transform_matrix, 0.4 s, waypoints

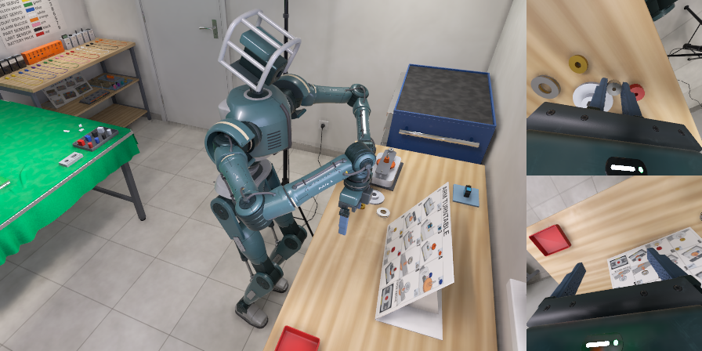R 487 -252 312, 0 0 -100, 0 100 0, 110. L 387 202 42, -1 1 -100, -73 68 1, 25. Base. Camera 669 -993 1037, -42 67 -61, 86 51 -3
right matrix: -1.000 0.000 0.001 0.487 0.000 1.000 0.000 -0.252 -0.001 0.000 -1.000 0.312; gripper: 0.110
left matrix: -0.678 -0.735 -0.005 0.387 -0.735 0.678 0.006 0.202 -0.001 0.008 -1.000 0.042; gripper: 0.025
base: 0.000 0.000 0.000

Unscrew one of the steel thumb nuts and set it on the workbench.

left matrix: -0.827 -0.562 -0.006 0.377 -0.562 0.827 0.009 0.182 0.000 0.010 -1.000 0.019; gripper: 0.014
